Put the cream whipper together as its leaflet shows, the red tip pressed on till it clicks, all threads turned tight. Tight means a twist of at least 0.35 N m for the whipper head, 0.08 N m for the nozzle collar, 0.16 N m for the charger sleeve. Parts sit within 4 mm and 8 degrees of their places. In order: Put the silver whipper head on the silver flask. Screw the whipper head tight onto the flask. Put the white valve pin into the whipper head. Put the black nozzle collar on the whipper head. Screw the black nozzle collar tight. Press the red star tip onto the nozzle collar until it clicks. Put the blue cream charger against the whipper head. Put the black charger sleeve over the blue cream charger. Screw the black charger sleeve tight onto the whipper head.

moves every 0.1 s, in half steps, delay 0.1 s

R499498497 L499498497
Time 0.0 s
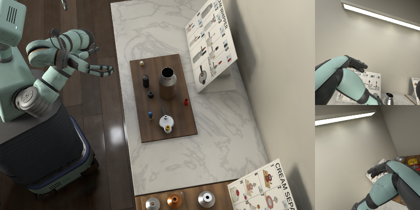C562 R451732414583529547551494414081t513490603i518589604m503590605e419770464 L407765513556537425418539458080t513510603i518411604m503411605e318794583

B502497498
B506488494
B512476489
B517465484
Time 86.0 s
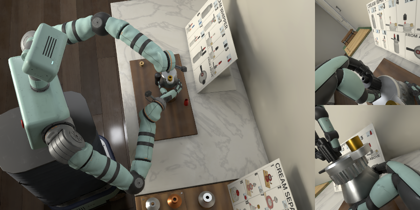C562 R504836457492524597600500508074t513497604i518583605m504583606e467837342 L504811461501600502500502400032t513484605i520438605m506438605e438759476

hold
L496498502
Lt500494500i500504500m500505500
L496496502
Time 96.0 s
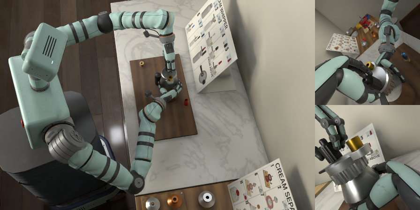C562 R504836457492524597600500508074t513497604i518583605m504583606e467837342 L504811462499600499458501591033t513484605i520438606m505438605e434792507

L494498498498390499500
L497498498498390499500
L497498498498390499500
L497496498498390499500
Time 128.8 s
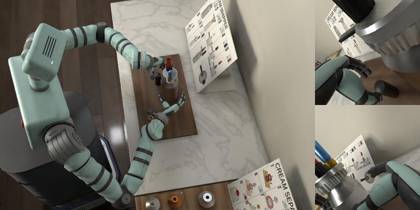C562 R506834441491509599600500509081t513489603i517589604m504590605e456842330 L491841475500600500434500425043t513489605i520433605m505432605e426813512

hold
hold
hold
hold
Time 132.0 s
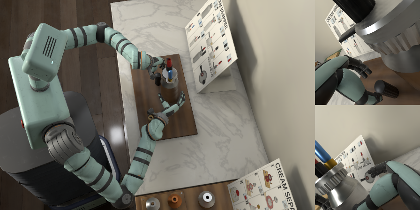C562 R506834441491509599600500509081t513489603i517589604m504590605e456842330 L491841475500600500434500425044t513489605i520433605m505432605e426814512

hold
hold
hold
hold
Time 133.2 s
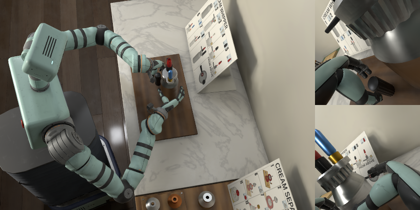C562 R506835448492509599600500509081t513489603i517589604m504590605e456845336 L491847475500600500434500425044t513489605i520433605m505432605e425817511

R494500532 L497512501
R495498526
R497498519
R498500513
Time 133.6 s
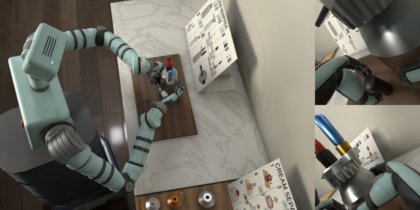C562 R505835455492509599600500508081t513489603i517589604m504590605e456848343 L491850475500600500434500425044t513489605i520433605m505432605e424819511

R498498511
hold
hold
hold
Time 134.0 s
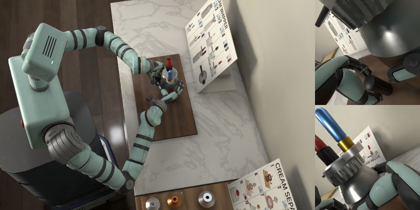C562 R505836457492509599600500508081t513489603i517589604m504590605e456849346 L491850475500600500434500425044t513489605i520433605m505432605e424819511

hold
hold
hold
hold
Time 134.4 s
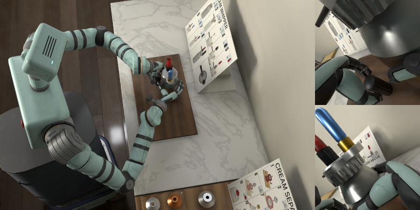C562 R505836457492509599600500508081t513489603i517589604m504590605e456849346 L491850475500600500434500425044t513489605i520433605m505432605e424819511

hold
hold
hold
hold
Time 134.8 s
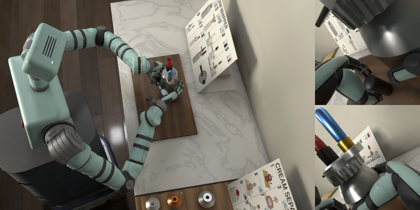C562 R505836457492509599600500508081t513489603i517589604m504590605e456849346 L491850475500600500434500425044t513489605i520433605m505432605e424819511

hold
hold
hold
hold
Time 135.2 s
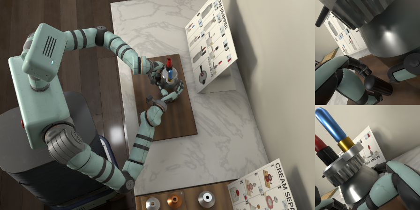C562 R505836457492509599600500508081t513489603i517589604m504590605e456849346 L491850475500600500434500425044t513489605i520433605m505432605e424819511

hold
hold
hold
hold
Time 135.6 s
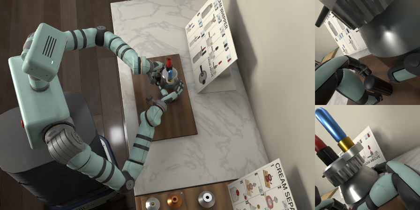C562 R505836457492509599600500508081t513489603i517589604m504590605e456849346 L491850475500600500434500425044t513489605i520433605m505432605e424819511

hold
hold
Rt500503501i500499501m500499500 Lt500499500i500501500
Rt500510501i500490501m500495500 Lt500495500i500505500m500505500
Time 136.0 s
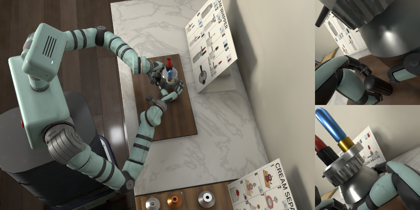C562 R505836457492509599600500508081t513489603i517589604m504590605e456849346 L491850475500600500434500425044t513489605i520433605m505432605e424819511

Ri500491501
Rt500503501i500498501m500495500 Lt500495500i500505500m500505500
Rm500495500 Lt500496500i500505500m500505500
Rm500495500 Lt500496500i500505500m500505500
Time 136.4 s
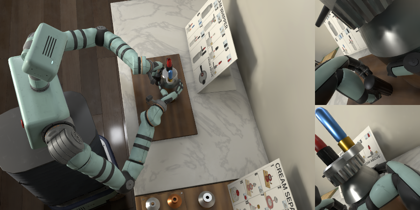C562 R505836457492509599600500508080t513493604i517587605m504584605e456849346 L491850475500600500434500425034t513484605i520438605m505437605e424819511

Rt500504501i500497501m500501500 Lt500496500i500505500m500505500
Rt500511502i500493502m500499500 Lt500496500i500506500m500505500
Rt500517503i500489503m500498501 Lt500495500i500506500m500505500
Rt500518503i500488503m500495501 Lt499500500i500500499m500505500
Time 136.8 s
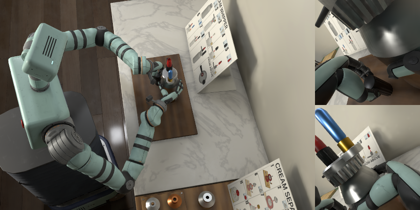C562 R505836457492509599600500508080t513493604i518587605m504584605e456849346 L491850475500600500434500425025t513481605i520443606m505443605e424819511

Rt500516502m500495500 Lt500495499i500503499m500501499
Lt501489497i499505498m500502498
Lt501485496i499507498m500503498
L496482499t501489498i499505499
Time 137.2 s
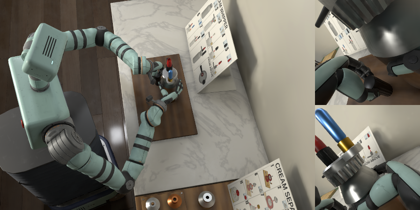C562 R505836457492509599600500508078t513494604i518587605m504583605e456849346 L491850475500600500434500425023t513480605i520444605m505444605e424819511

L492460497500498500500i499506499
L487434491e518444509
L479412484500496500500e526392519
L477400480500494500500e527356518
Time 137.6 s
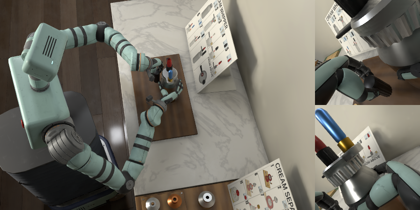C562 R505836457492509599600500508078t513495604i518587605m504583605e456849346 L489840474500600500435500424023t513480605i520444606m505444605e426813512

L479396477500492500500t501488497i499507498m500505498e521346504
Re508496498 L486394474499492502500t502487496i499508498m500506498e512348486
L491394473499492502500t502486496e503354471
L498394470499494502500e496368459
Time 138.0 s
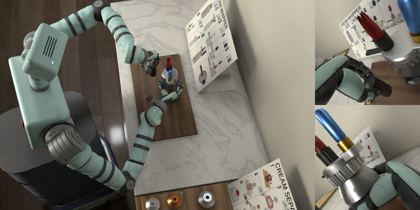C562 R505836457492509599600500508078t513494604i518587605m504583605e457849346 L486818468500600500439500421023t513479604i520444606m505444605e430780513

L505396467500496500500e494390451
L514398464500496500500e492406442
L522400462500496500500e498432437
L531406460498496499500e508460433
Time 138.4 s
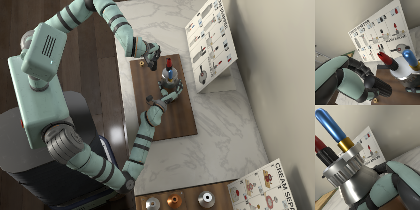C562 R505836457492509599600500508078t512494604i518587605m504583605e457848345 L489796461500600500442500418022t513479604i520444606m505444605e429754503

L540414457e515478426
L549426458
L555444460
L547476469
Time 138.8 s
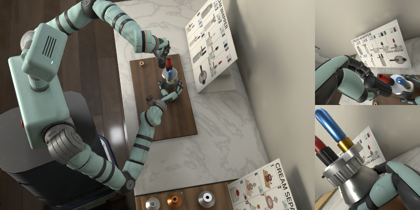C562 R505836457492509599600500508078t513494604i518587605m504583605e457848345 L499779452499600499443499418022t513479604i520444606m505444605e431747486

L529512481
L513522494
L502510501
hold
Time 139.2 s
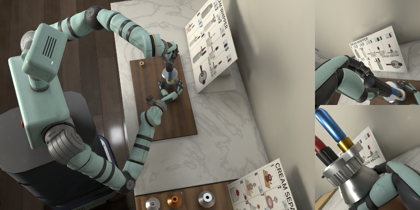C562 R505836457492509599600500508078t513494604i518587605m504583605e457848346 L505781448500600500443499418022t513479604i520444606m505444605e435751476

L496498502
hold
hold
hold
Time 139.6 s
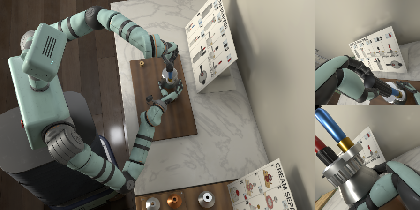C562 R505836457492509599600500508078t513494604i518587605m504583605e457848345 L505781448500600500443500418022t513479604i520444606m505444605e435751476

hold
L496496502500498500500
hold
hold
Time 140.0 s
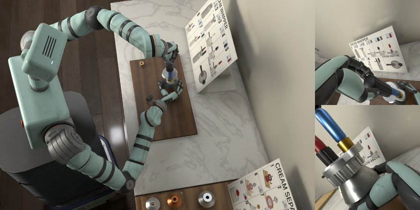C562 R505836457492509599600500508078t513494604i518587605m504583605e457848345 L505781448500600500444500417022t513479604i520444606m505444605e435751476

L496498502501500498500
L494502501502500494500
L494506498501500491500
L494510498500500493500
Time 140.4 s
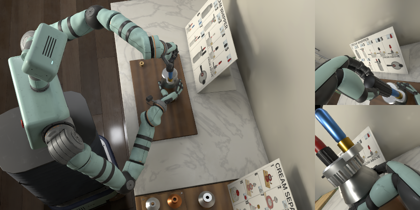C562 R505836457492509599600500508078t513494604i518587605m504583605e457848346 L505781448503600501444502417022t513479604i520444606m505444605e435751477

L496512499
L497514501
L497518501
L494526501
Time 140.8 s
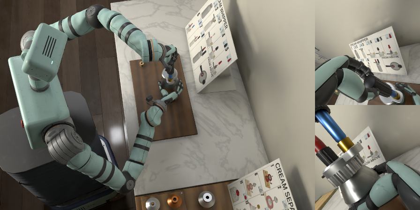C562 R505836457492509599600500508078t513494604i518587605m504583605e457848345 L505785448505600501444503417022t513479604i520444606m505444605e435752479

L496532502
L496530502
L497528501
L496522502
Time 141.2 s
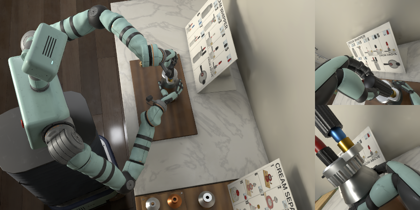C562 R505836457492509599600500508078t513494604i518587605m504583605e457848345 L505792448505600501444503417022t513479604i520444606m505444605e436755481

L496516502
Rt501515502i499488502 L497510501
L497510501t502487497i498509498
hold
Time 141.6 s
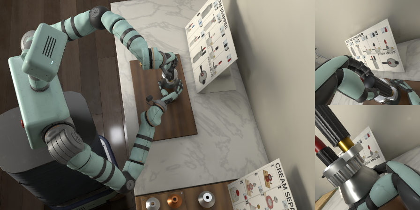C562 R505836457492509599600500508077t513494604i517585605m504583605e457848345 L505796448505600501444503417022t513479604i520444606m505444605e437757482

hold
L497504501
hold
L497500501
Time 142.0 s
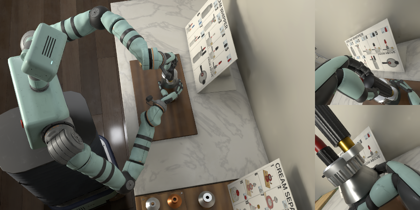C562 R505836457492509599600500508076t513495604i517584605m504583605e457848345 L505796448505600501444504417022t513479604i520444606m505444605e437757482

L497488501
L497474501
L496462502
L494458501
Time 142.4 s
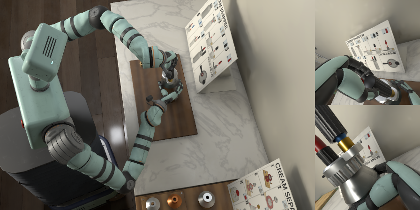C562 R505836457492509599600500508076t513495604i517584605m504583605e457848345 L505793448505600501444503417023t514479604i520444606m505444605e436756481

L494458501e498494492
L496458499
L497460501
L497464501
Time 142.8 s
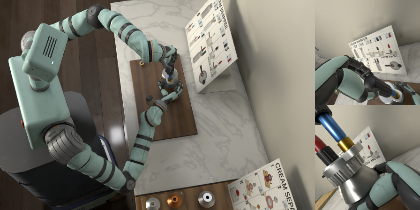C562 R505836457492509599600500508076t513495604i517584605m504583605e457848345 L505785448505600500444503417023t514479604i520444606m505444605e435753479

Rt499515502i500492502m500495501 L494476501
hold
hold
hold
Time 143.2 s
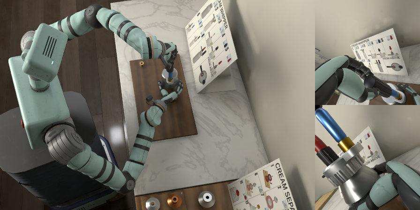C562 R505836457492509599600500508077t513495604i517585605m504583606e457848345 L505781448505600501444503417023t514479604i520444606m505444605e434751478

L497502501499500497500
L497504501498500496500
L496508502
L496510502
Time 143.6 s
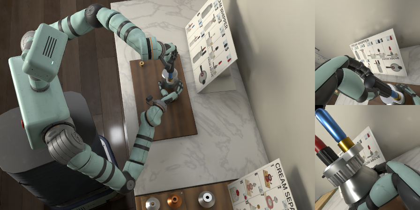C562 R505836457492509599600500508077t513495604i518585605m504583606e457848345 L505782447507600500444503417023t514479604i520444606m505444605e435751479

L497514501
L497520501
L496526502
L496532502
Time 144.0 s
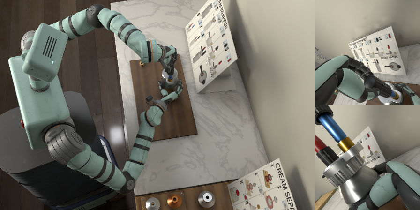C562 R505836457492509599600500508077t513495604i518585605m504583606e457848345 L505787447507600500444504417023t514479604i520444606m505444605e435753480

L497532501
L497528501
L496522502t500486497i499509497m500505499
L496514502
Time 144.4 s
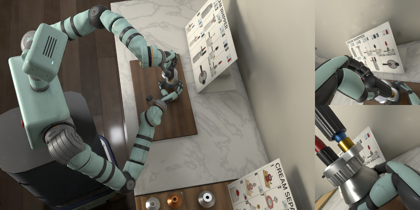C562 R505836457492509599600500508077t513495604i518585605m504583606e457848345 L505794447506600500444504417023t514479604i520444606m505444605e436756482

L497512501
L497510501
L494506501
hold
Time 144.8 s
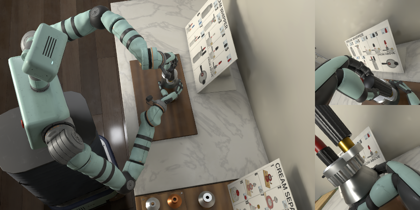C562 R505836457492509599600500508077t512495604i518585605m504583606e457848345 L505796448507600500444504417022t512479605i520444605m505444605e437757482

hold
L499504502
hold
L497502501
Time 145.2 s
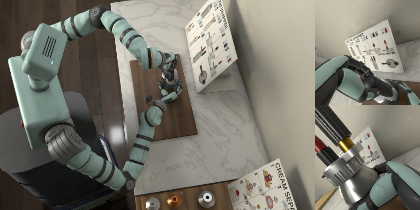C562 R505836457492509599600500508077t512495604i518585605m504583606e457848346 L505796448507600500444504417022t512479605i520444605m505444605e437757483

L497488501
L497474501
L496462502t503486496
L494458501
